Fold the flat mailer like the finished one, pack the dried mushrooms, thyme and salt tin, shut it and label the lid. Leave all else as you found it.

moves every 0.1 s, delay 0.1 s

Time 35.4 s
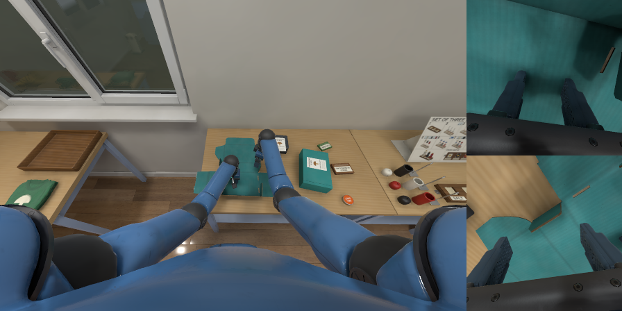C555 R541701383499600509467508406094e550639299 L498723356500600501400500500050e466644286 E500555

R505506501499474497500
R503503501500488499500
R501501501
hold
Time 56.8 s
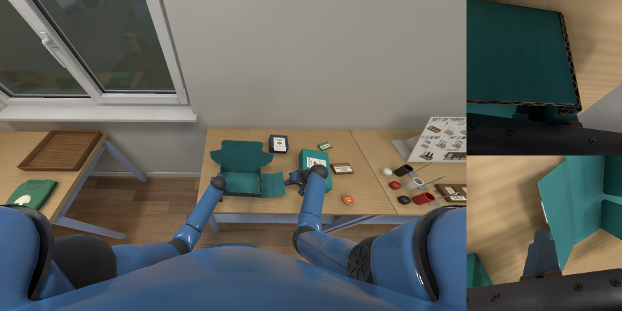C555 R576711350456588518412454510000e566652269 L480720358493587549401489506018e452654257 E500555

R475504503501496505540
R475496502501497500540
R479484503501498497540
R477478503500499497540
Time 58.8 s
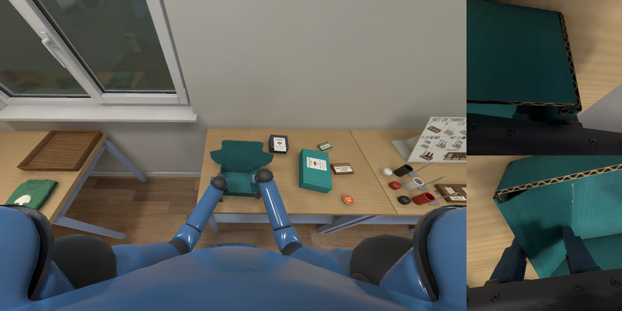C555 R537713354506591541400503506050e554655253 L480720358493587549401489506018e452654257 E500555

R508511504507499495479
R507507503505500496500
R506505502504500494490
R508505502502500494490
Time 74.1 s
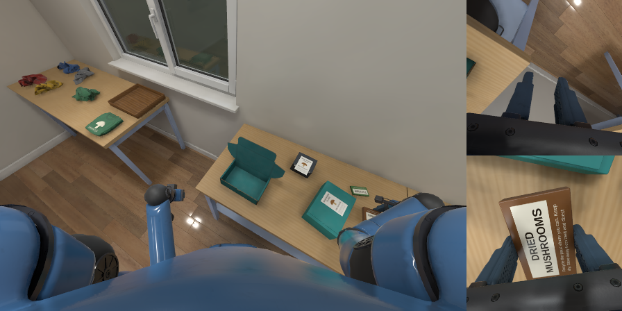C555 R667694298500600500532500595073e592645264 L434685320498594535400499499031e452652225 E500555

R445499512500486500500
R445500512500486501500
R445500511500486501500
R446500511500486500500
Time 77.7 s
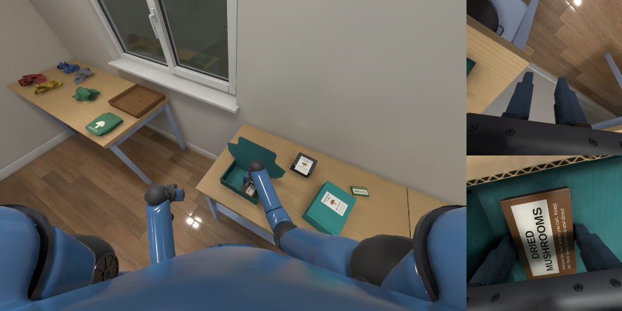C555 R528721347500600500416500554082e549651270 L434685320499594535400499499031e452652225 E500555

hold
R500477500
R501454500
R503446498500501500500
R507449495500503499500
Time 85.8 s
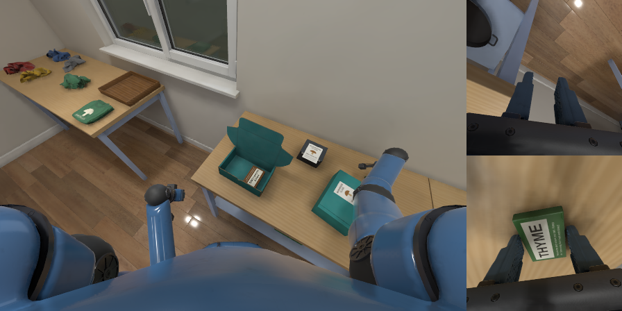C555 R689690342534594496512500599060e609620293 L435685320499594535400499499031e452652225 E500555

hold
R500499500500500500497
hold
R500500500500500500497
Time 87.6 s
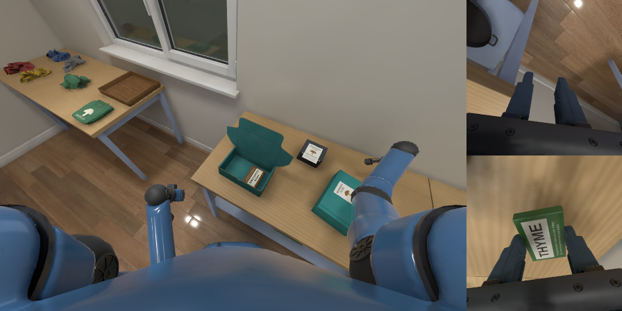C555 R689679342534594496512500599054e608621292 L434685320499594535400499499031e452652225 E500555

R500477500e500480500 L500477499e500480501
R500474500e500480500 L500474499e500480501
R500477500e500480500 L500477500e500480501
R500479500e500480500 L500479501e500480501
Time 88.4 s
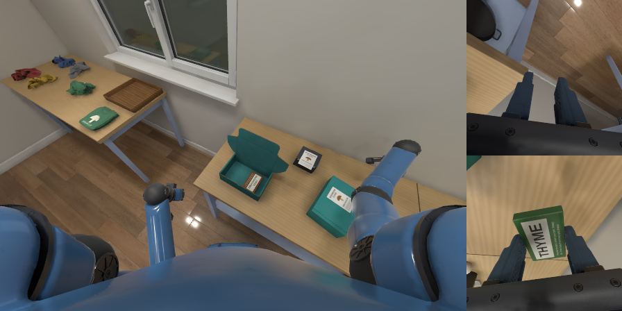C555 R689677342534594496512500599054e608621292 L434683320499594535400499499031e452651225 E500555

R500481500e500480500 L500481500e500480499
R500481500e500480500 L500480500e500480500
R500481500e500480500 L500482500e500480499
R500486500e500480500 L500486500e501479498
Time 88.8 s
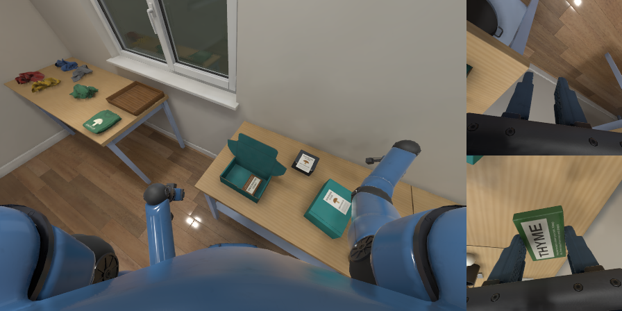C555 R689677342534594496512500599054e608621292 L435684320499594535400499499031e452651225 E500555

R500493500e500487500 L500493499e501487498
hold
hold
hold
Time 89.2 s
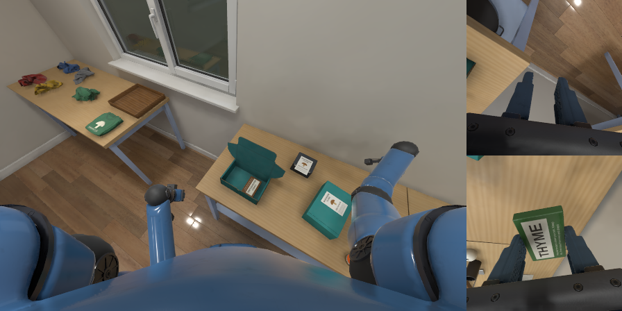C555 R689679342534594496512500599054e608622292 L435686320499594535400499500031e452652225 E500555

hold
R477499497
R454499493
R445499492
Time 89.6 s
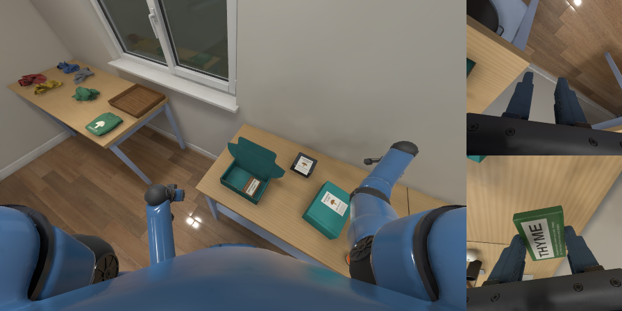C555 R682679341534594496512500599054e600630289 L434685320498594535400498499031e451652224 E500555

R446498492
R446499492500499500500 L499500500
R447500492
R447501493
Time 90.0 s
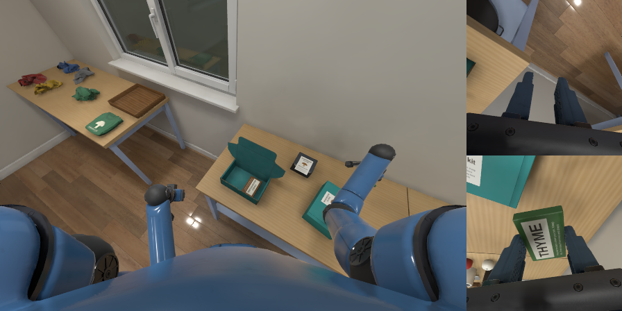C555 R659679338534594497511499599054e585643280 L435686320499594535400499499031e452652225 E500555

R447500493
R447500492
R446500492
R446499492500499501500
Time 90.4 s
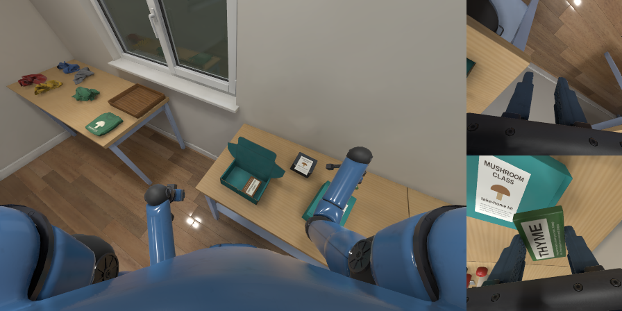C555 R635679334534594497511500599054e571650272 L434685320498594535400499499031e452652225 E500555

R446499492
R447500493501500499500
R448500493503500498500
R447500492504499498500
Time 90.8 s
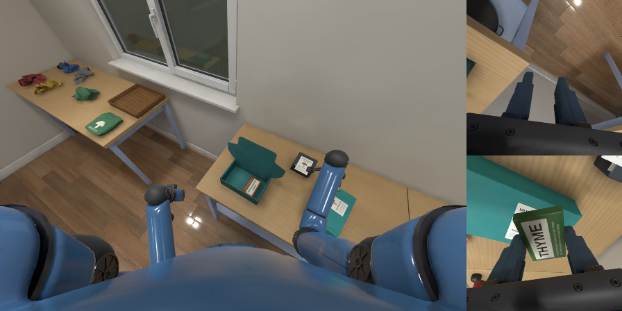C555 R612679331535594499510498600054e561653262 L434685320498594535400499499031e452652225 E500555

R448500492504499499500
R448500493506500499500
R447500493508500499500
R447500493507499500500
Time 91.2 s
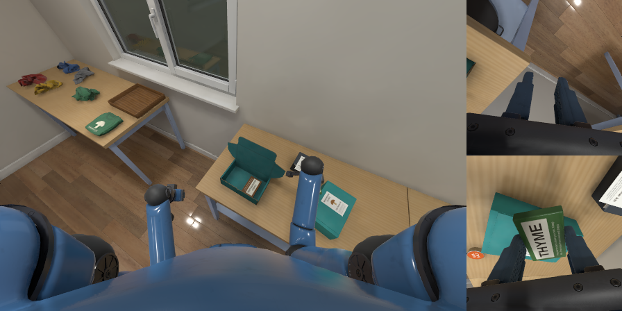C555 R589679327538592507509489599054e555655249 L435685320498594535400499499031e452652225 E500555

R447500494505499501500
R447502498505499502500
R447505503505499503500
R448508510503499504500
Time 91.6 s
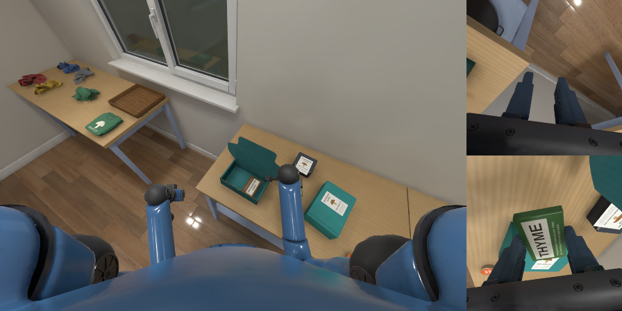C555 R566679326537592515507481598054e556655243 L435685320498594535400499499031e452652225 E500555

R449511516501499504500
R449512519500499504500
R449512519500499504500
R450511519500499504500
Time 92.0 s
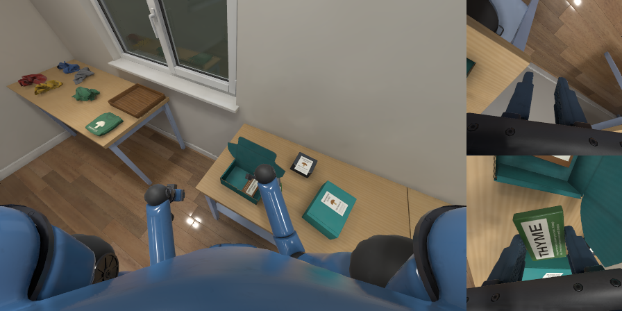C555 R544684332532593517507480598054e552655253 L434685320498594535400499499031e452652225 E500555

R450511519499500504500
R450511519497500502500
R450511519495499501500
R451511519493499500500
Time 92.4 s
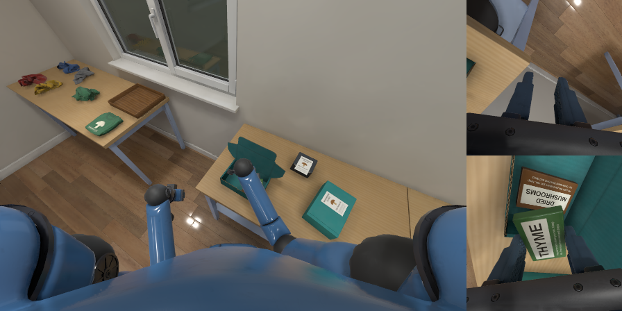C555 R522689340529595514507483598054e542652267 L434685320498594535400499499031e452652225 E500555

R452511518491499499500
R453510518491499497500
R457509517491499497500
R473505510494499498500
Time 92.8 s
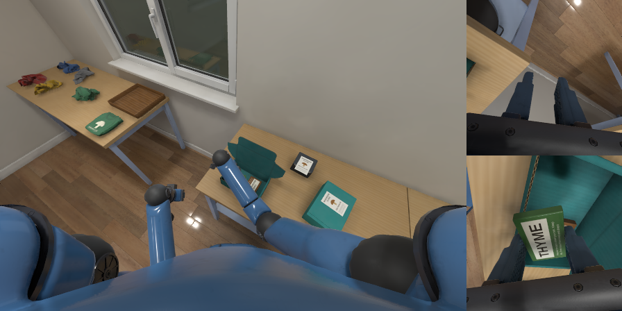C555 R501694348533594502506496600054e527642284 L435685320498594535400499499031e452652224 E500555

R491501503
R500500499
hold
hold
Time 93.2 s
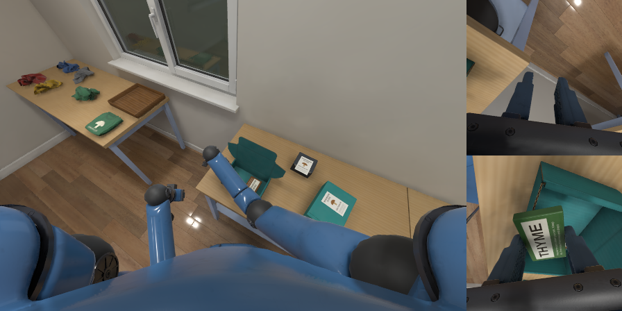C555 R496695349534594499505500600054e525640286 L435685320499594535400499499031e452652225 E500555

hold
B500503498
B501510489
B503520475
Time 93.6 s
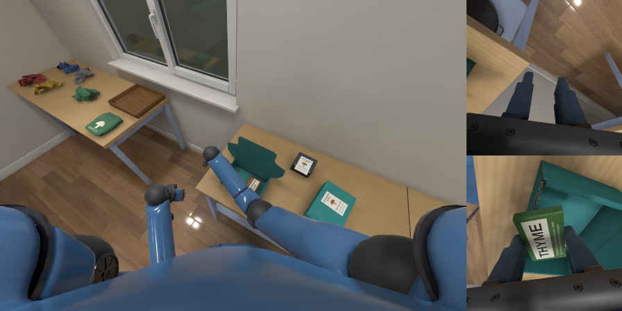C555 R496695349534594499505499600054e524640286 L434685320498594535400498499031e450652225 E500555

L498500500 B505530462
B507538452
B508545443
B509550436
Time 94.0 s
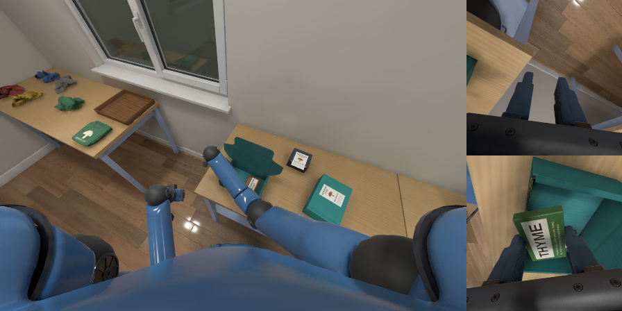C555 R496695350534594499505499600054e523640287 L434685321498594535400498499031e448652227 E500555

B510553433
B510553432
B510551434
B509547439
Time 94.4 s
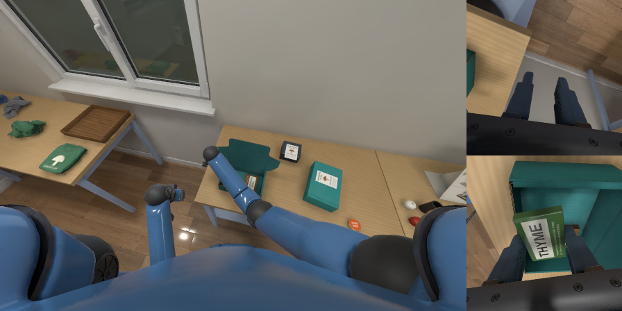C555 R497695350534594499505499600054e524640286 L435685320499594535400499499031e449652227 E500555

B507542446
B505534456
B504524468
B502514481
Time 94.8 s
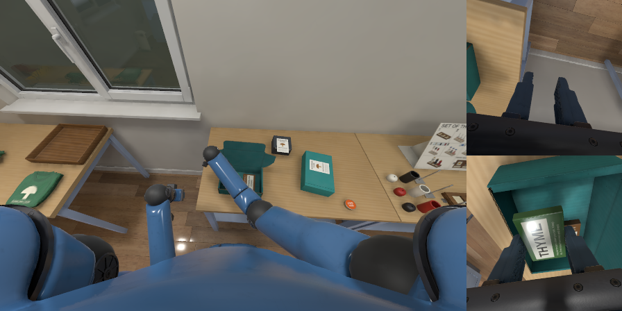C555 R497695349534594499505500600054e526640286 L435686320499594535400499499031e452652225 E500555

hold
hold
hold
hold
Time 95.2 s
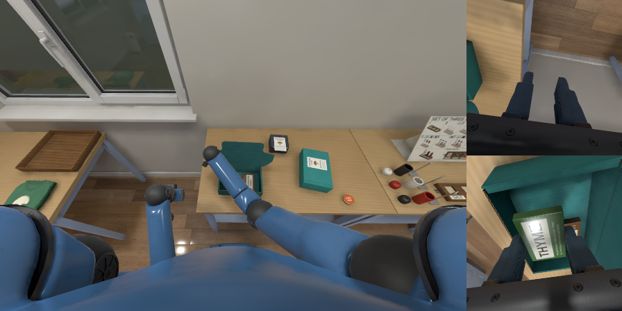C555 R496695349534594499505499600054e525640286 L434685320499594535400499500031e452652225 E500555

hold
hold
hold
hold
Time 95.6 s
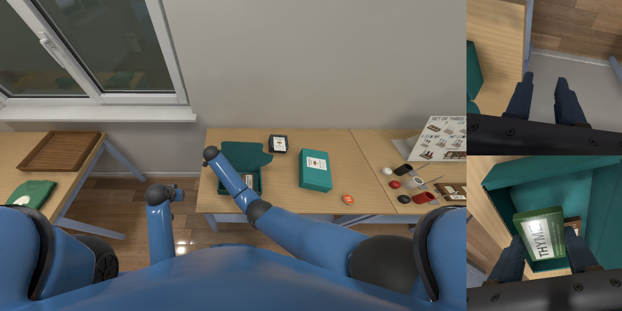C555 R497695349534594499505499600054e525640286 L435685320499594535400499499031e452652225 E500555

hold
R502514500500499500500
R501530500500498500500
R500543500500498500500
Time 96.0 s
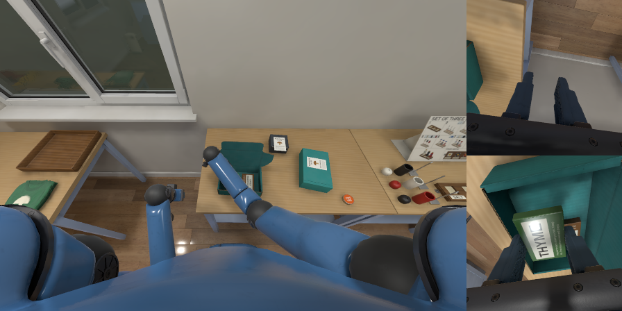C555 R496700350534594499504500600054e524640287 L434685320498594535400499499031e451652225 E500555

R499548500
R499538500
R500523500
R500513500
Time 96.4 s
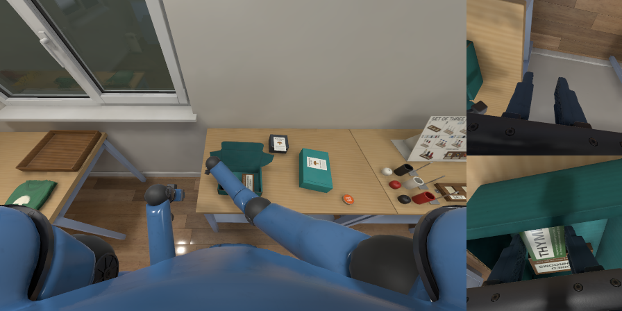C555 R497717349534594499503500600054e522637289 L435685320499594535400499499031e452652224 E500555

R501508499500500500508
R500503500
hold
hold
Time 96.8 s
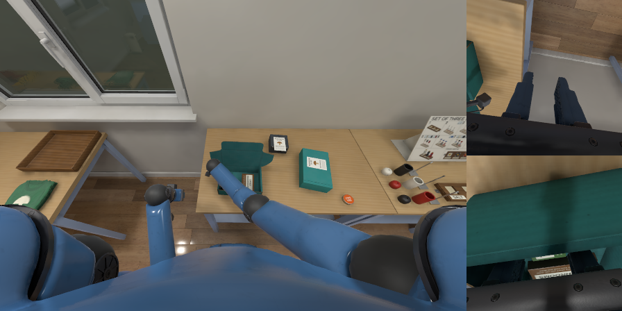C555 R497720350534594499503500600055e521636291 L434685320499594535400499499031e452652225 E500555

hold
hold
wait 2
R500477500
R500455500
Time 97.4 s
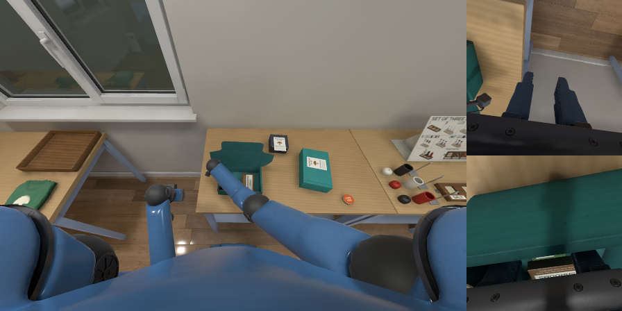C555 R497719349534594499503500600062e523637289 L434685320499594535400499499031e452652225 E500555

R504448499500499500500
R511451498500497500503
R527464497500495500500
R542479497499492499506
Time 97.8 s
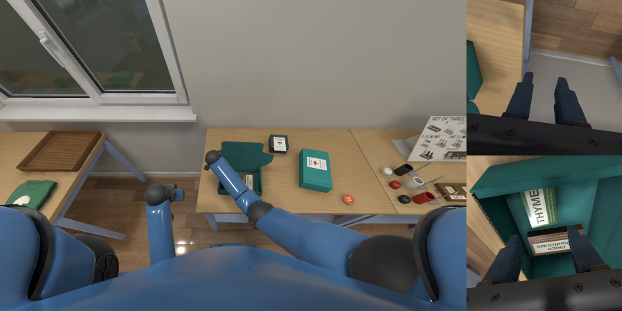C555 R500698349533594501499499600062e529643283 L435685320499594535400499500031e452652225 E500555

R551491497499491499500
R553498496500491499500
R554501496500491499500
R553500496500491499504
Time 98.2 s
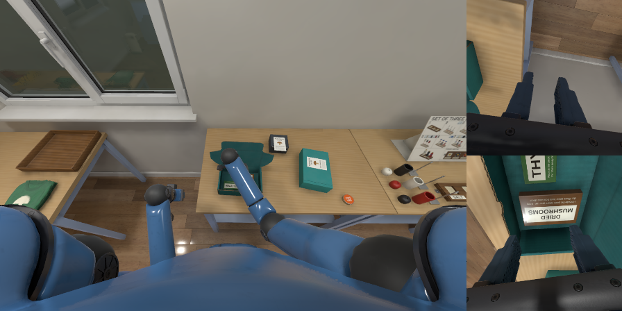C555 R522694348533594506486499599068e541650274 L434685320499594535400499500031e452652225 E500555

R552500496500491499500
R552500496500492500500
R552500496500492500500
R552500496500491499504
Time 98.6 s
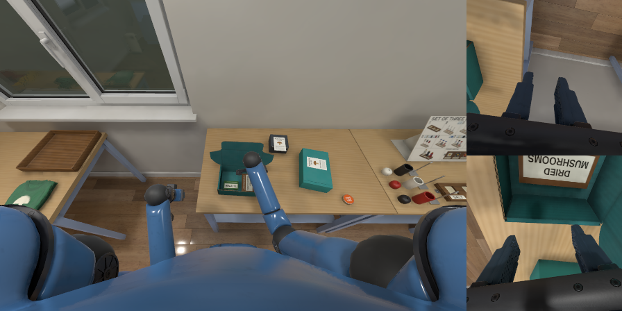C555 R545694347532594510473499596072e550653264 L435685320499594535400499500031e452652225 E500555

R552500494500491499500
R552500492500491499503
R551500492500491499500
R551500492500491499500
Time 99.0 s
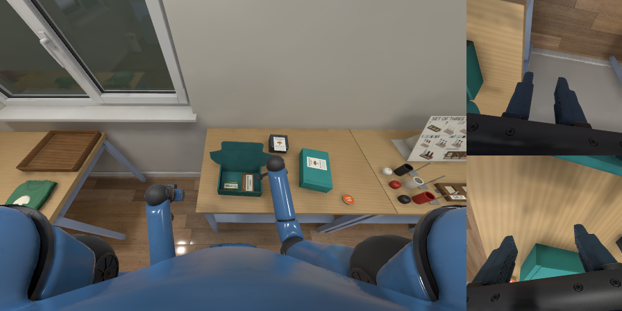C555 R568694344531594514460499592079e555654256 L434685320499594535400499500031e452652225 E500555

R551500493500492500500
R551500493500492500500
R551499493500491499500
R551500492500491499500
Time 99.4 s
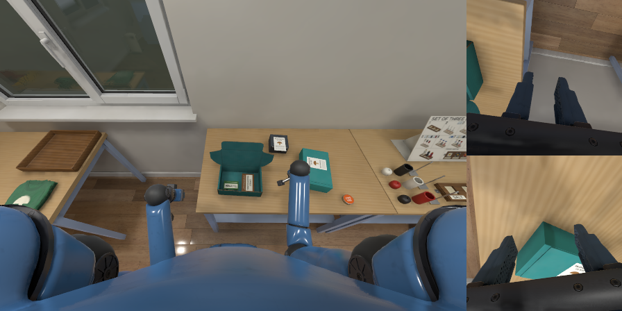C555 R591694341528594518448499585079e557655254 L435685320499594535400499500031e452652225 E500555

R551501493500491499500
R551503494500491499500
R551505494500492500500
R551507494500492500500
